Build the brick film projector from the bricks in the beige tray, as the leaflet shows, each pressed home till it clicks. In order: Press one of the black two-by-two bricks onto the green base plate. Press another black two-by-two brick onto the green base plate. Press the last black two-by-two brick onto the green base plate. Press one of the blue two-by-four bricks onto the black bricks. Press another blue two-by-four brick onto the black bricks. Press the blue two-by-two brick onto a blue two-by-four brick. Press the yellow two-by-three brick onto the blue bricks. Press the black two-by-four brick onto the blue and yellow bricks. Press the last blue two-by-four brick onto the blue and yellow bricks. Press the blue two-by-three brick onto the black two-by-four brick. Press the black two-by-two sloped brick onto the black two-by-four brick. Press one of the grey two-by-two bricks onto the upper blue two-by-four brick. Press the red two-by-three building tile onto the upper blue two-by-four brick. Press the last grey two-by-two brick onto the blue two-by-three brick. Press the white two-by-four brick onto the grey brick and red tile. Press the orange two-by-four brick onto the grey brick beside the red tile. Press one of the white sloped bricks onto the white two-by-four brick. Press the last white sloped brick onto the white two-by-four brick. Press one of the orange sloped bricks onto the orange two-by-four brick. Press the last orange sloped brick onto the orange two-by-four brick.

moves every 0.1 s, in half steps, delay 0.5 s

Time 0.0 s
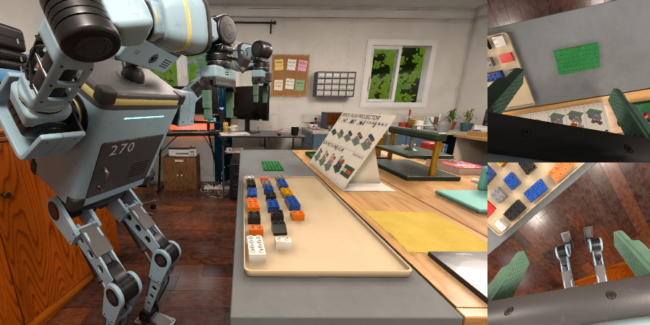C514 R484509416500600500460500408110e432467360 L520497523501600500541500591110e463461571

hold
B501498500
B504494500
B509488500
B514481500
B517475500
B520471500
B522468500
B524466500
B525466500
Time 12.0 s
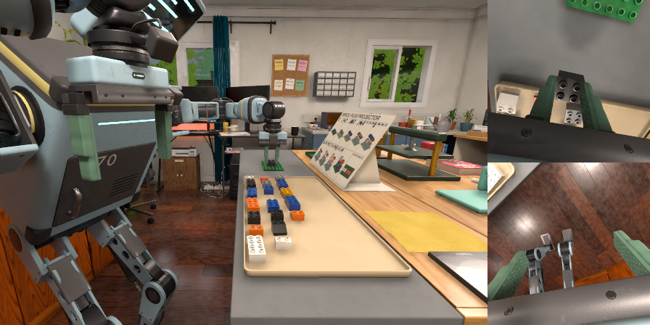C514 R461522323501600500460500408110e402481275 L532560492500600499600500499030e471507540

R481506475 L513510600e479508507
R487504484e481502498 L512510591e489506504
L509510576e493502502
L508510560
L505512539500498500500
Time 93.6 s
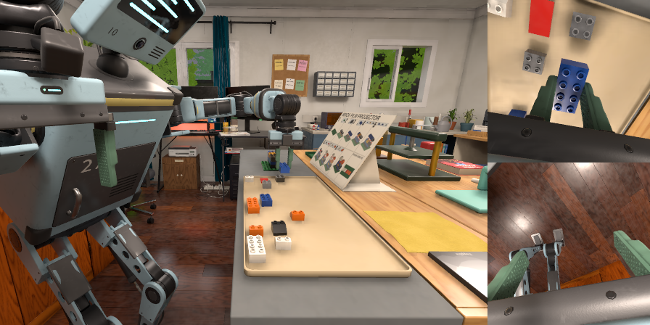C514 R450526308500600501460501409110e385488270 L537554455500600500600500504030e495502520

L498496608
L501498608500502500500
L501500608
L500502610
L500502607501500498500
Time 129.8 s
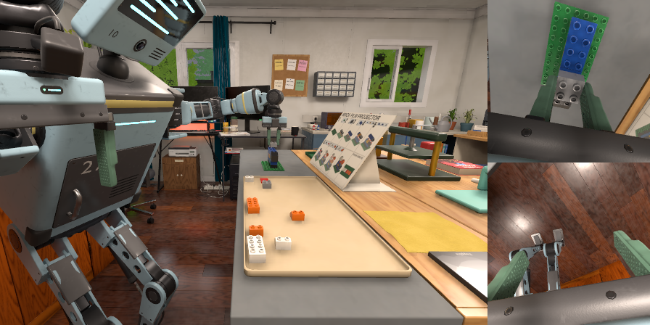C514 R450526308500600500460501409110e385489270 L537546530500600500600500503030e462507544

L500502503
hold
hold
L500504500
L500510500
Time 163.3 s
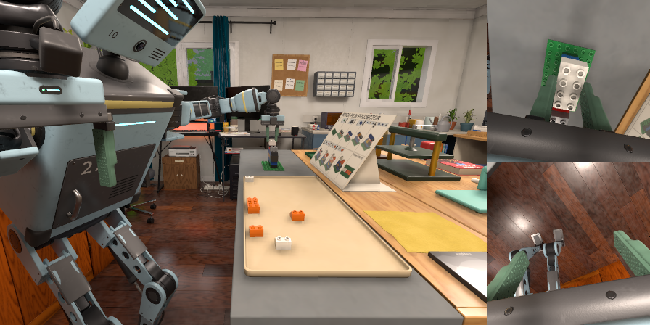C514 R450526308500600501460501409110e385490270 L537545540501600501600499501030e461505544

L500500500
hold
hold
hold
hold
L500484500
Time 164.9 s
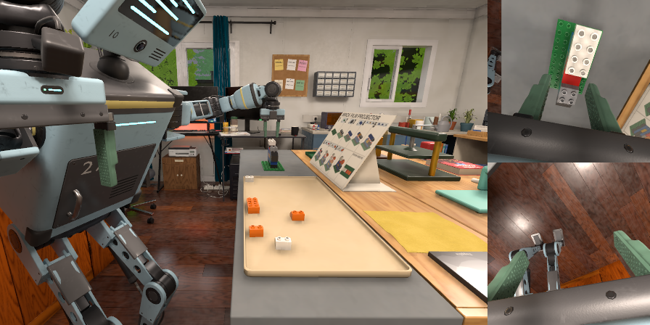C514 R450526308500600500460500409110e386490270 L534537525500600501600500502045e462505544

L480518397
L478522396
L478522399e548506474
Re497496500 L478522399498498499500e549502467
L478522399e555502462
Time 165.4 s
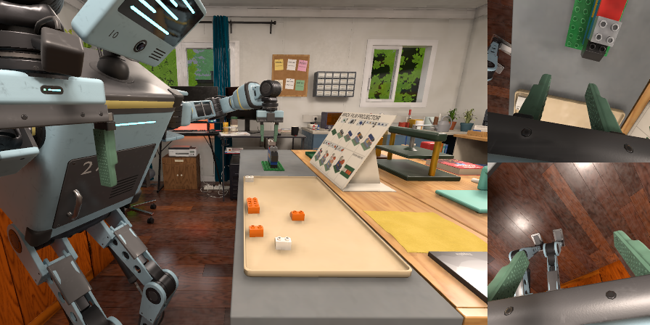C514 R450526308500600500460500409110e386490270 L527540494500600501600500503045e469506541

L478522399
L480522400
L480522400
L478522399
L478522399
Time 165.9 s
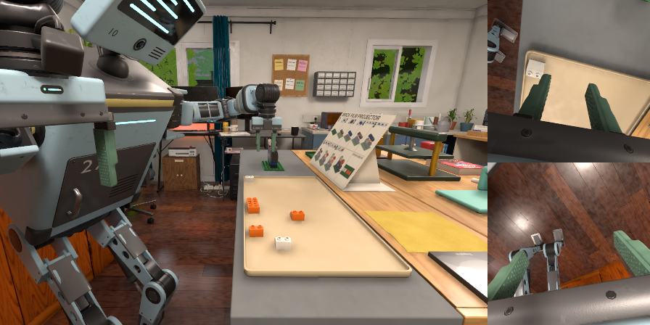C514 R450526308500600500460500409110e385489270 L521546466500600501600500504045e482507533

L480522400500498500500e556506419
L480522400
L478522399
L478522399
L480522403
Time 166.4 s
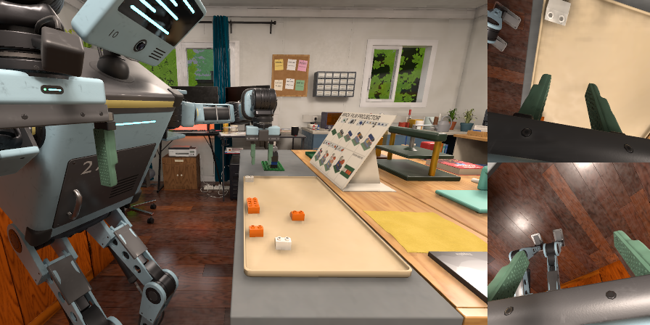C514 R450526308500600500460500409110e385489270 L516551441500600501600500504045e500511515

L484524421497498500500
L486524438
L491518457
L496512473e504500475
L497508488
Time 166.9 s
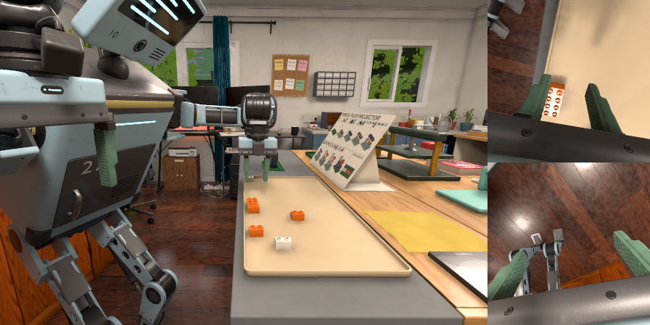C514 R451526308500600500460500409110e385490270 L511557414500600501600500505045e512514490

hold
L500500500500500500500
hold
hold
L500512500
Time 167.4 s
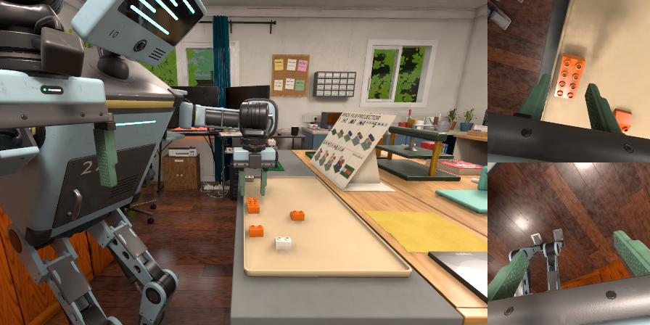C514 R450526308500600500460500409110e385490270 L508562403500600500600500506045e514516479

L500524500
L500530500
L500528500
L500520500
L500510500500498500500
L500504500
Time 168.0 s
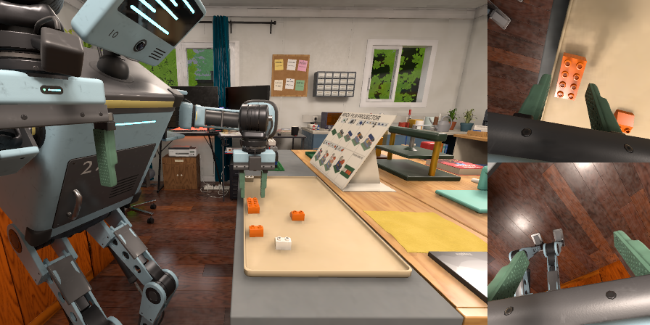C514 R450526308500600500460500409110e385490270 L508565403500600500600500506045e514518479

L500502500
L500500500500500500460
L500500500500500500460
L500500500500500500462
hold
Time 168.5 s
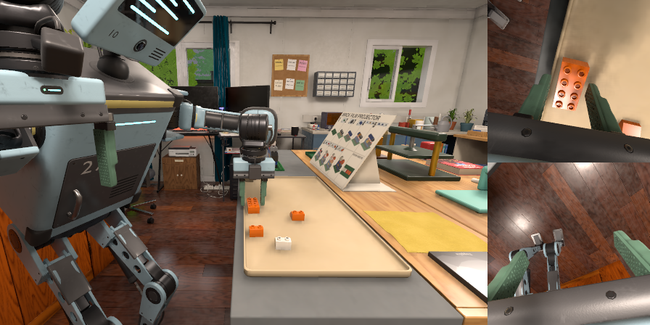C514 R450526308500600500460500409110e385490270 L508569403500600500600500507045e513520480

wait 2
L500488500
L500472500500502500500
L501454506
L504446518
L513448548
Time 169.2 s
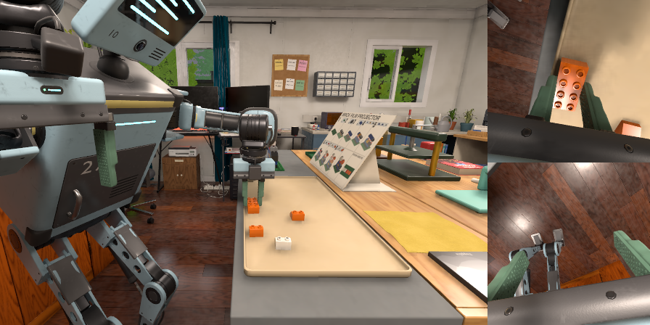C514 R450526308500600500460500409110e385490270 L508569403500600500600500507030e513520480

L521460580e483474579
L523468597500502500500e474476591
L523472600
L524474598
L524474598
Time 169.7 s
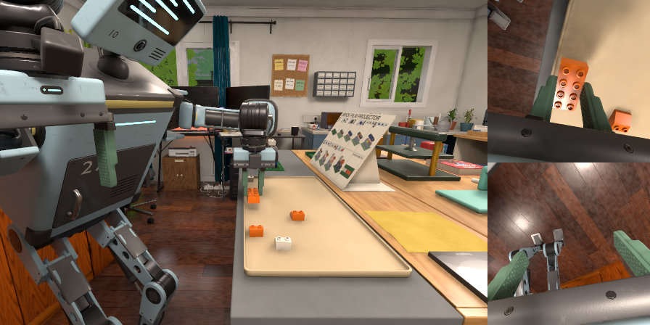C514 R450526308500600500460501409110e385490270 L509559406500600500600500506030e513515484

L524472598502502501500
L524474598
L524474598
L524474598
L526472600501502498500
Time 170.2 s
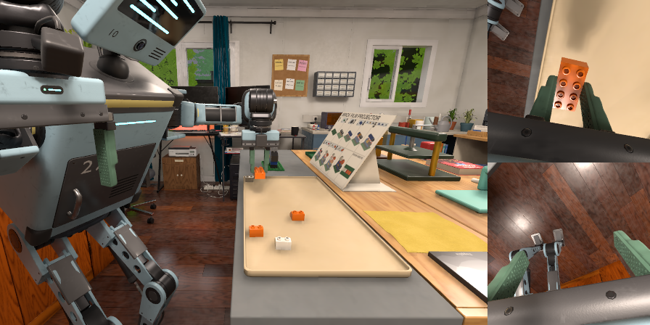C514 R450526308500600501460501409110e385489270 L515551432500600500600500505030e503511509

L525474597
L524474598
L524476598
L526480600
L526486600502502501500
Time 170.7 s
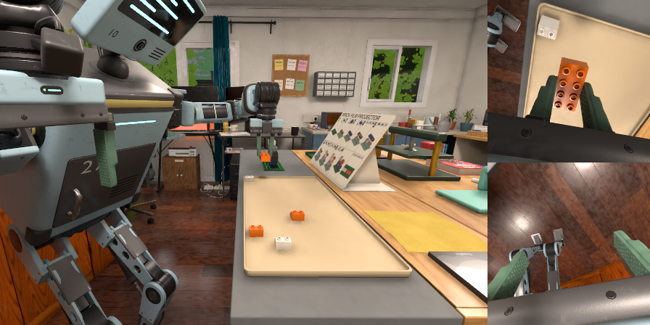C514 R450526308500600501460501409110e385489270 L522543459500600500600500504030e488508528

L526492600
L526498602
L524500598501500498500
L522502591
L520506577501502498500
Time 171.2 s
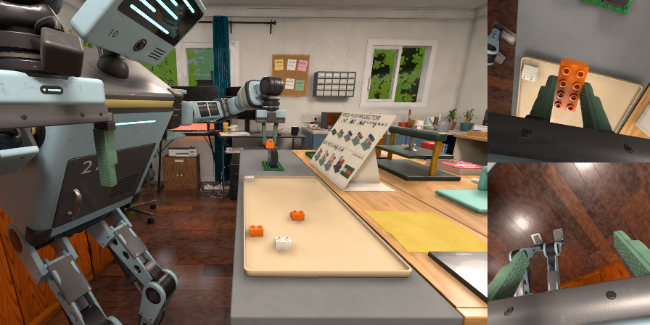C514 R450526308500600500460501409110e385489270 L529537486500600500600500503030e475506538

L517508559
L510508539
L505508522e499506502
hold
L500500503
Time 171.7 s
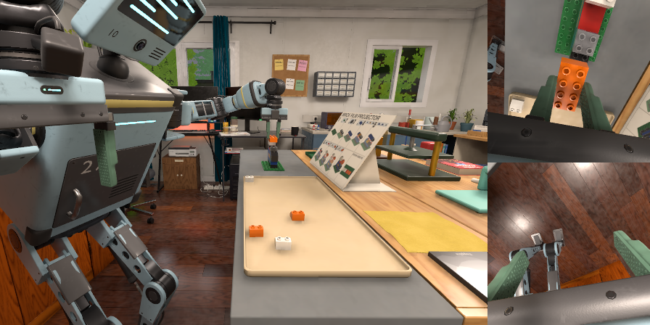C514 R450526308500600500460501409110e385489270 L535537513499600501600501502030e467505542

L500498500
hold
Re497490500 L500502500e496488502
L500510500
L500518500
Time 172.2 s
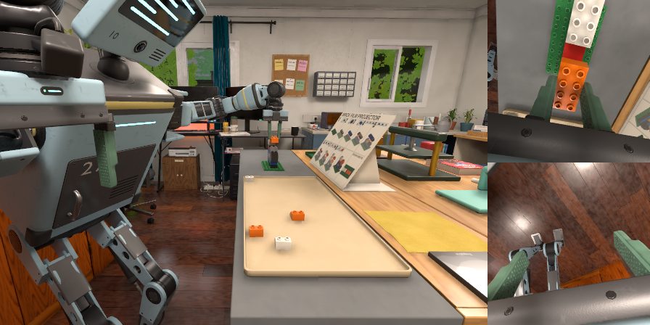C514 R450526308500600500460501409110e385490270 L537538520500600501600500501030e467506542

L500522500
L500518500
L500514500
L500510500
L501510498
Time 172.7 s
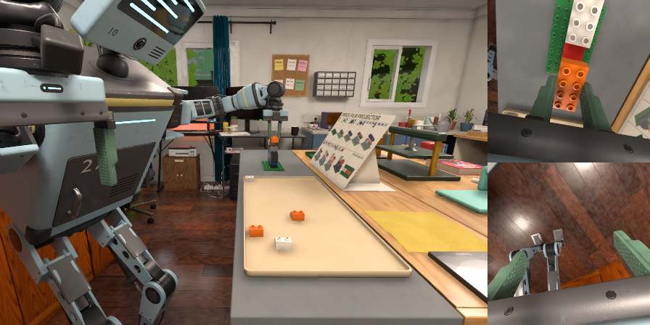C514 R450526308500600500460500409110e385489270 L537540520500600501600500501030e466504543

L501508498
L500504500
hold
hold
L500512500
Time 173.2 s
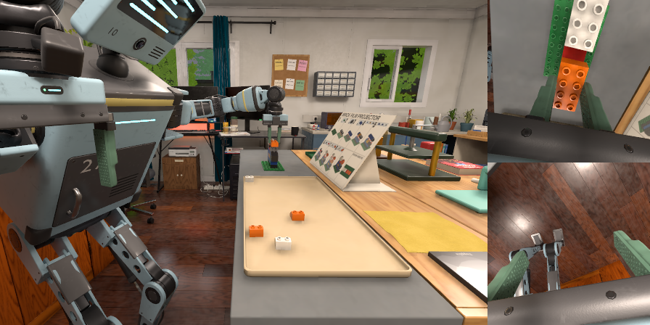C514 R450526308500600500460500409110e385489270 L537544521500600501600500501030e465504543

L499520502
L500524503
L500526503
hold
hold
L502514501
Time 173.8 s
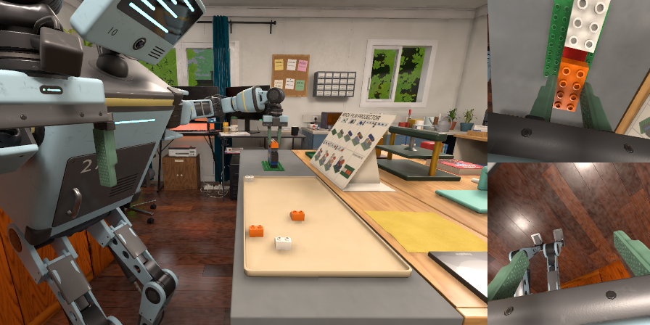C514 R450526308500600500460501409110e385489270 L537545520500600501600500501030e465504543

L500502500500500503515
L500500500
L500498500
hold
hold
hold
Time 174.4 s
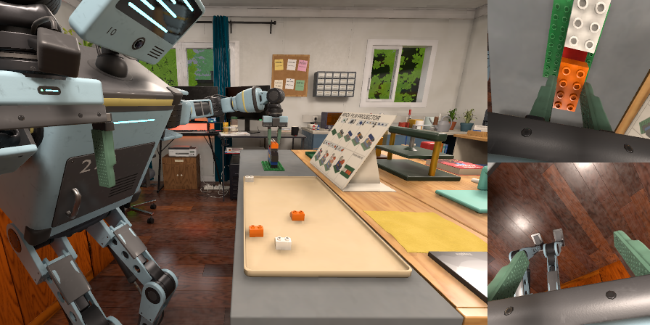C514 R450526308500600500460500409110e385489270 L537545520500600501600500501034e465504543

L500486500
L498472496500502500500
L491466483
L482468465
L469484442
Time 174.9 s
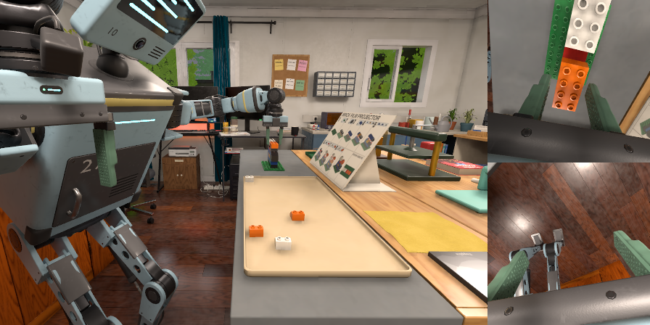C514 R450526308500600500460500409110e385489270 L537545520499600501600501501045e465504543

L457504422500500500500
L453520414
L453532417
L457540420497502500500
L458546421
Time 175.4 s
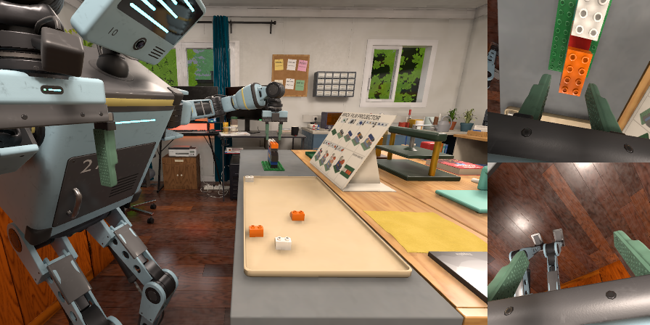C514 R451526308500600500460500409110e385489270 L534538515500600501600500500045e465504543

L458548424
L458548424
L458546424
L459544426
L466538437499502502500
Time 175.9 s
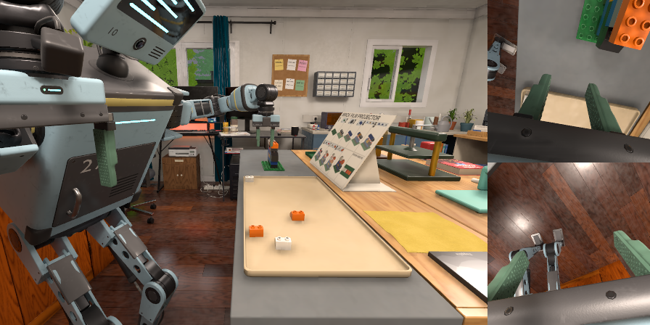C514 R450526308500600500460500409110e385489270 L522545493500600501600500499045e466504543

L473530450
L480522464
L487514477
L493506489
hold
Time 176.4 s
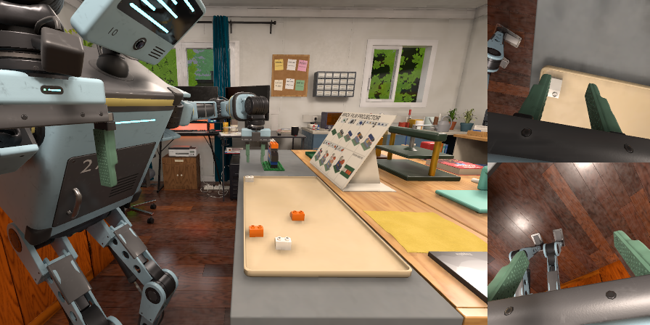C514 R450526308500600500460500409110e385489270 L511558472500600500600500499045e474508538

L500500500
hold
L500502500
L502512501
L502524501
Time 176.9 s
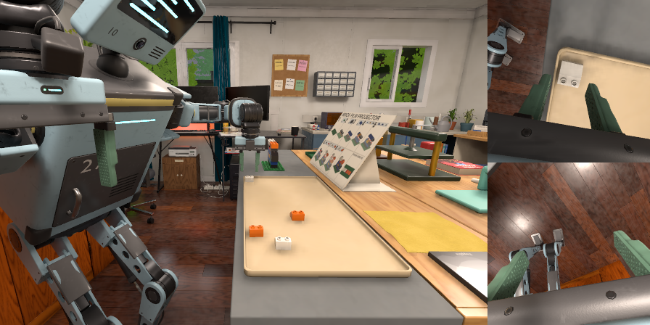C514 R450526308500600500460500409110e385489270 L507562465500600500600500498045e477510536

L502530501
L500528500
L500520500
L500510500500502500500
L500504500
hold
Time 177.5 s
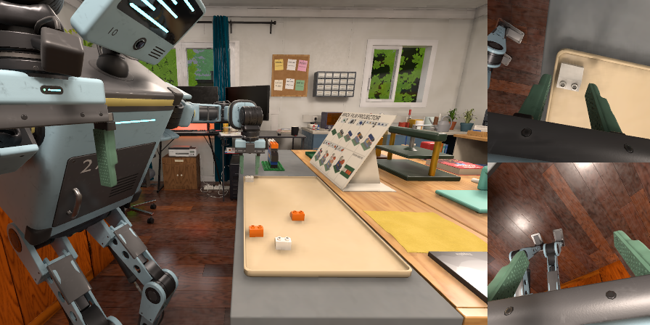C514 R450526308500600500460500409110e385489270 L508566465499600500600501498045e477510536

hold
L500500500500500500460
L500500500500500500460
L500500500500500500462
hold
hold
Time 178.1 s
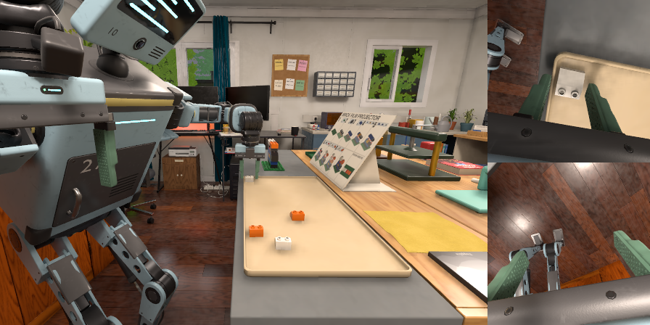C514 R450526308500600500460500409110e385489270 L508569465499600500600501498045e477511536

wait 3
L500488500
L500472500
L502454504500498500500
L504440514
L513432538
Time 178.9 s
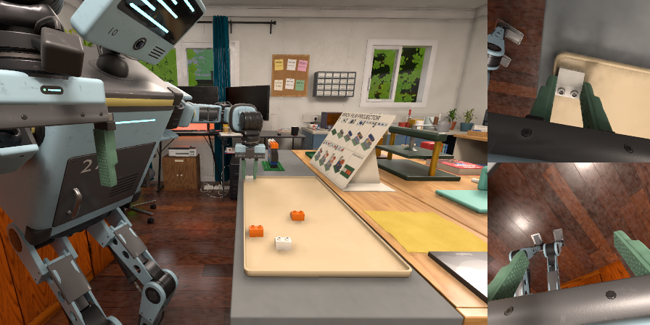C514 R450526308500600500460500409110e385489270 L508569465499600500600501498030e477511536

L524430563
L529434576
L530436578
L532440582501498498500
L533448585
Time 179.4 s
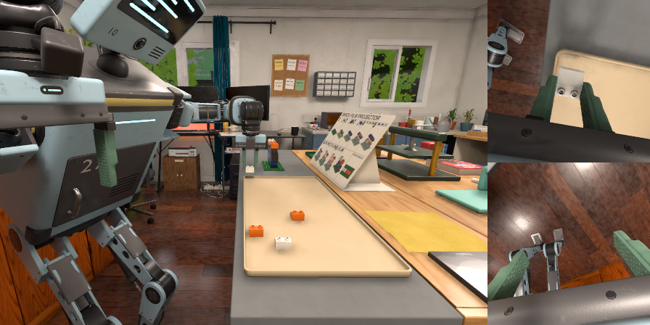C514 R451526308500600500460501409110e385489270 L510554471500600500600500498030e474508538

L535460591
L537474595e477500510
L539488599500498500500e482502506
L539498599
L539504599
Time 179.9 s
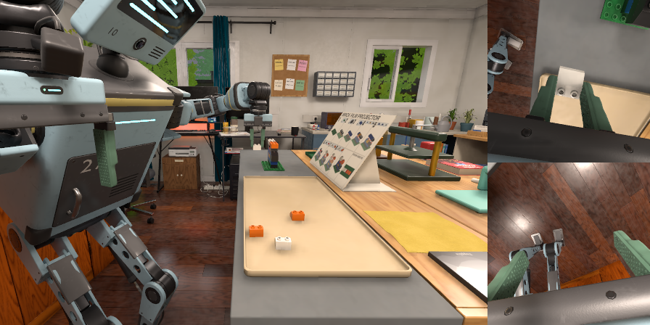C514 R450526308500600500460501409110e385489270 L518538494500600500600500499030e463502543

L539504599
L538502597
L536502590503498500500
L530506575
L524510557
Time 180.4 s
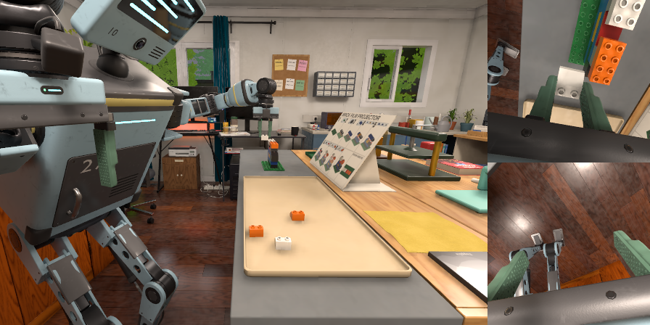C514 R450526308500600500460501409110e385489270 L528536521499600499600501500030e458501545

L517510536
L511508522
L504504511
hold
hold
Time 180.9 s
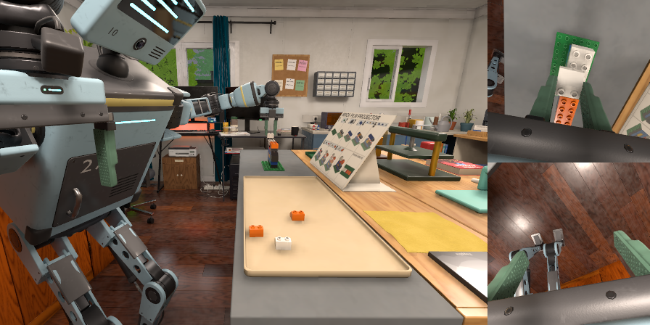C514 R451526308500600500460501409110e385489270 L535537540499600499600501501030e461502544

L501502498500498500500
hold
hold
L500504500
L500508500
L500510500
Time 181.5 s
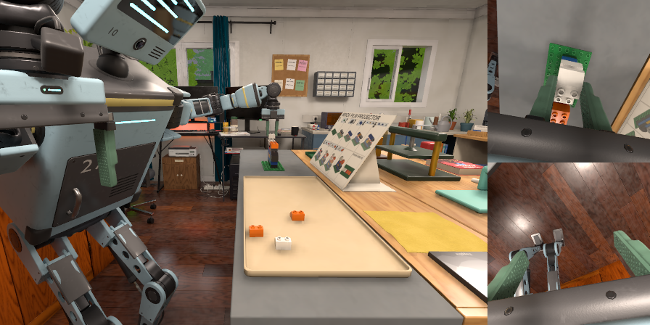C514 R450526308500600500460500409110e385489270 L537538543499600500600501502030e462502544

L500510500
hold
hold
L500502500
L500498500
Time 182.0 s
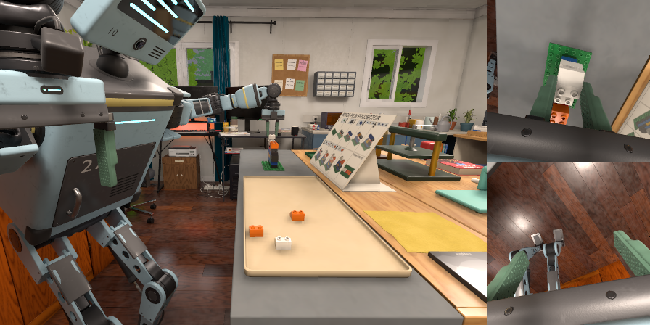C514 R450526308500600500460500409110e385489270 L537539543499600500600501502030e462502544

L498498499
hold
L499502502
L499506502
L500506500
hold
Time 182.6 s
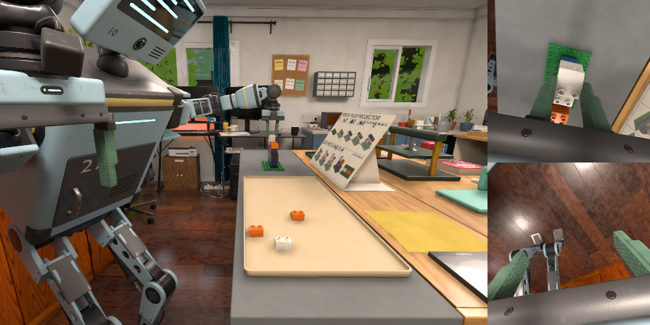C514 R451526308500600500460500409110e385489270 L537539543499600500600501502030e462502544

hold
L500512500
L502520501
L502526501
L502526501
